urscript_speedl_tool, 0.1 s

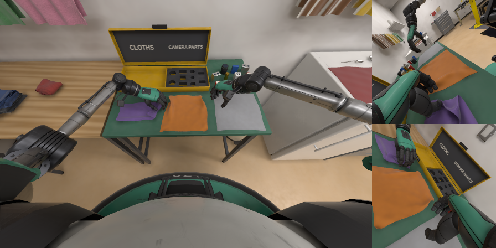R 156 467 396, 0 100 -1, -58 0 82, 46, tips 15 16 124, 21 77 125, 4 77 125, -13 77 122, -27 80 110. L -143 536 408, 23 97 0, -97 23 -1, 26, tips 15 -26 125, 21 -67 125, 4 -67 125, -13 -68 121, -28 -70 109. Base. Head 0 57. Camera 566, 0 87 50, 100 0 0

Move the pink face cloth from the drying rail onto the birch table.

speedl(in_tool([0.000, 0.000, 0.000, 0.00, 0.00, 0.00]), a=5) # right
rq_move(134) # right
set_thumb([0.000, 0.000, 0.000]) # right
set_index([0.000, 0.000, 0.000]) # right
set_middle([0.000, 0.000, 0.000]) # right
set_ring([0.000, 0.000, 0.000]) # right
set_little([0.000, 0.000, 0.000]) # right
speedl(in_tool([-0.001, -0.039, 0.009, 0.45, 0.01, -0.01]), a=5) # left
rq_move(186) # left
set_thumb([0.000, 0.000, 0.000]) # left
set_index([0.000, 0.000, 0.000]) # left
set_middle([0.000, 0.000, 0.000]) # left
set_ring([0.000, 0.000, 0.000]) # left
set_little([0.000, 0.000, 0.000]) # left
set_base([0.000, 0.000, 0.00])
set_head([0.00, 0.00])
